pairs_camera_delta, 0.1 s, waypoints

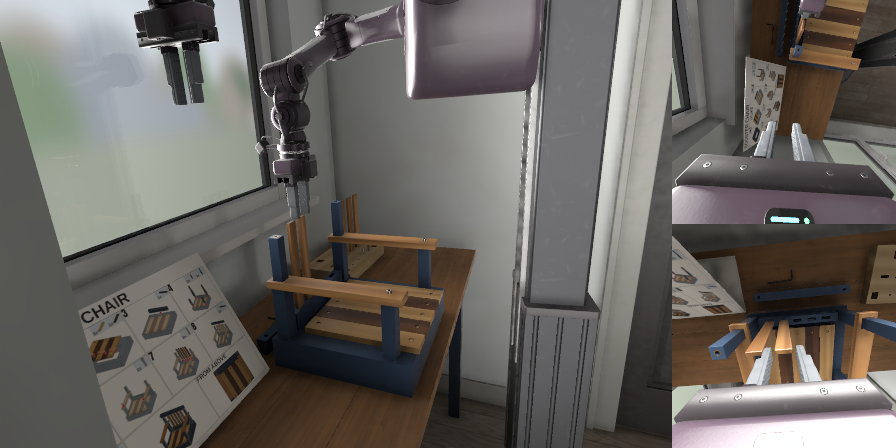R -81 -30 893, 7 96 29, 42 -29 86, 34. L -228 -197 609, 7 95 29, 93 4 -36, 22. Base. Camera 546, -7 -96 -29

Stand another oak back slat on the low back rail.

R: position x=+2 y=-25 z=+7 rotation rx=+0.1 ry=+0.1 rz=-0.1 | L: position x=+0 y=+0 z=+0 rotation rx=+0.0 ry=-0.4 rz=+0.1 | base forward=+0 left=+0 turn_left=+0.0
